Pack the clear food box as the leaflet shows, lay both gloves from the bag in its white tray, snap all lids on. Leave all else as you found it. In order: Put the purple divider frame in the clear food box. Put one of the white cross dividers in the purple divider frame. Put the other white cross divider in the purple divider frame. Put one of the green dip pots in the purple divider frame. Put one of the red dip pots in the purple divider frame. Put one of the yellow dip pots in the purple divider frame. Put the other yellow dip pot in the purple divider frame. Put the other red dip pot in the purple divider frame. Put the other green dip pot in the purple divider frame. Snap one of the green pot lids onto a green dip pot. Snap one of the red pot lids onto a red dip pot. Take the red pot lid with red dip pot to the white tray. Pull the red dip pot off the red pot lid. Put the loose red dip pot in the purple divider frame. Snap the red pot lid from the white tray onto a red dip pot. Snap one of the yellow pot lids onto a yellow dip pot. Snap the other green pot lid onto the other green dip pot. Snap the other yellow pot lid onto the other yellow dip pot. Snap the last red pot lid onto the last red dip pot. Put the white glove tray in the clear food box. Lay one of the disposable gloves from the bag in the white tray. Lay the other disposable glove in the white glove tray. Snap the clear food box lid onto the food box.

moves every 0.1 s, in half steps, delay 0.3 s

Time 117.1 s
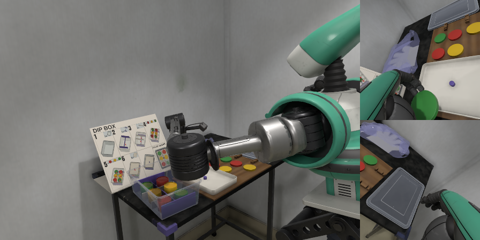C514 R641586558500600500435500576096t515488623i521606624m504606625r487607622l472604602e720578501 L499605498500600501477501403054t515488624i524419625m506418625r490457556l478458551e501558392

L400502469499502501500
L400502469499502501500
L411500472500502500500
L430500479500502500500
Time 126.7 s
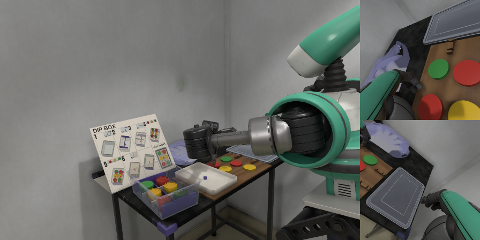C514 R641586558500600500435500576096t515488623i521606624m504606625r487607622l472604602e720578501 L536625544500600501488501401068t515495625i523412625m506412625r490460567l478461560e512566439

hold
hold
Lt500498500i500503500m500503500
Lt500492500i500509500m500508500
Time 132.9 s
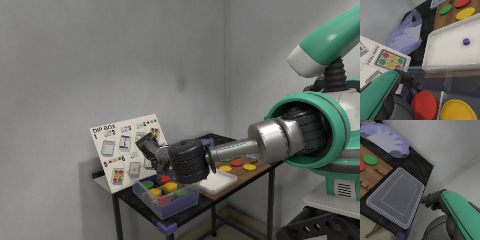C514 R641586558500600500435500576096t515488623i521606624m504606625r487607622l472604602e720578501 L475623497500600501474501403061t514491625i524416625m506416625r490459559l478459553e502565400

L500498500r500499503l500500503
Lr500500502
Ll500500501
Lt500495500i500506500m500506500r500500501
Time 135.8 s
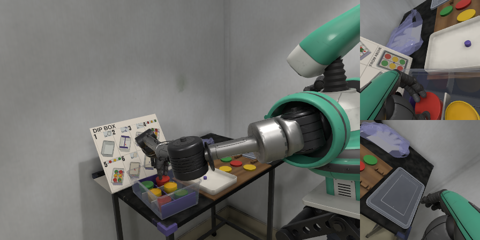C514 R641586558500600500435500576096t515488623i521606624m504606625r487607622l472604602e720578501 L474620498500600499474499404024t515472624i524433626m507433626r490460566l478461560e502563401

Li500502500
L499504501
L500508500499498499500
L500514500
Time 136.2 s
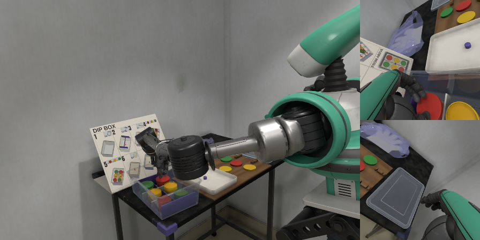C514 R641586558500600500435500576096t515488623i521606624m504606625r487607622l472604602e720578501 L475619497500600499474499404023t515472624i523433625m507434625r490460566l478461560e502562401

L500518500
L500520500
L500524497i500499500
L500534497
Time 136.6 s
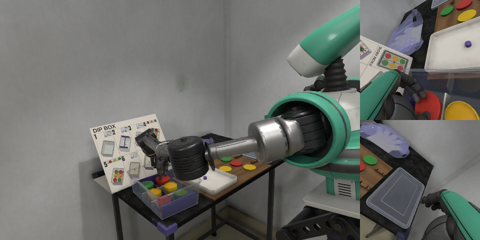C514 R641586558500600500435500576096t515488623i521606624m504606625r487607622l472604602e720578501 L474621498500600499475499403023t515472624i524435625m507434625r490460566l478461560e502563401

L500542497t501499500i500498500
L500546497
hold
L499538496t501495499i499500500m500501500r500500499l501500499
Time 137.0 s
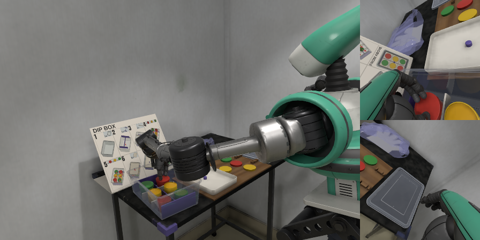C514 R642586558500600500435500576096t515488623i521606624m504606625r487607622l472604602e720578501 L475621498500600500475500403023t514473624i524436625m507434625r490460566l478461560e502564402

L499524496t502490498i499503500m500504499r500500497l501500497
L499508496t502485496i499505499m499506498
L497490497i499506499r500500497l501500497
L497482497t500507502i501497501m500496502r500500502l500500502
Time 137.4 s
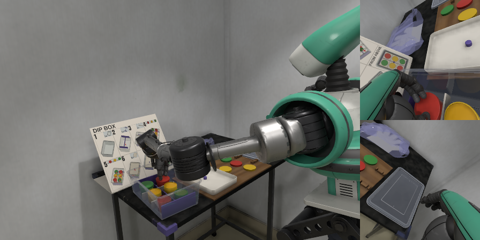C514 R642586558500600500435500576096t515488623i521606624m504606625r487607622l472604602e720578501 L475621498500600499475499403023t514473624i524436624m507435624r490460566l479461560e502564402

L501482499501500501500i501494502r500500502l500500502
hold
Lr500500501l500500501
hold
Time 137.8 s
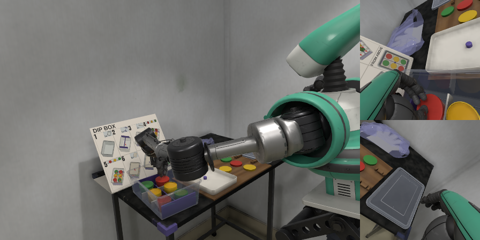C514 R641586558500600500435500576096t515488623i521606624m504606625r487607622l472604602e720578501 L474619498500600499475499403013t516466623i523437625m506437624r490460564l479461558e502563401

L499502499
L499504496e499494499
L500506494
L500506497500502500500
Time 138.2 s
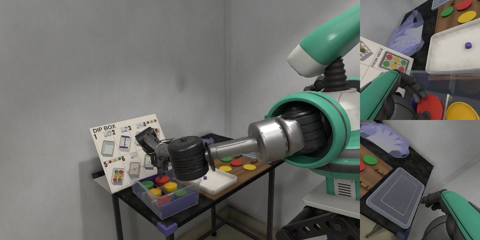C514 R641586558500600500435500576096t515488623i521606624m504606625r487607622l472604602e720578501 L475619498500600499475499403023t515472624i524434626m506434625r490460566l479461559e502563401

L501510499
L500516500
L500520500
L499524499
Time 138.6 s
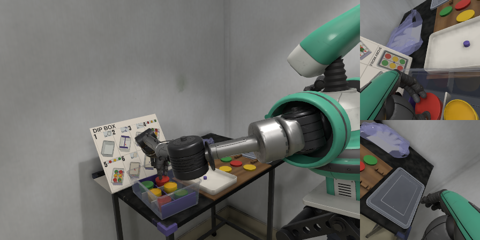C514 R641586558500600500435500576096t515488623i521606624m504606625r487607622l472604602e720578501 L474620497500600499474499404023t515472624i524434626m506434625r490460566l479461560e502562400

L499534499
L497542497t500499500m500498500
L499546496
Li500497501m500498501
